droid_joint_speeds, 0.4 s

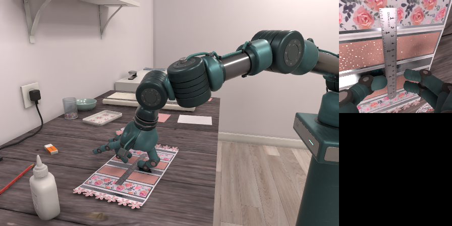R joints -41 72 39 40 56 12, 714 421 13, 31 -20 -93, 94 -8 33, 24, tips 0 -22 128, 35 103 129, 12 20 130, -12 20 130, -35 95 136. Camera 491 993 370, 19 -93 -32, -98 -21 2

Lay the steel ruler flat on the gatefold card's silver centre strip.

[-0.01, -0.03, -0.01, 0.06, 0.02, -0.05, 0.68, 0.000, -0.023, 0.002, 0.000, 0.000, 0.000, 0.000, 0.023, 0.000, 0.000, 0.023, 0.000, 0.000, 0.000, 0.000]
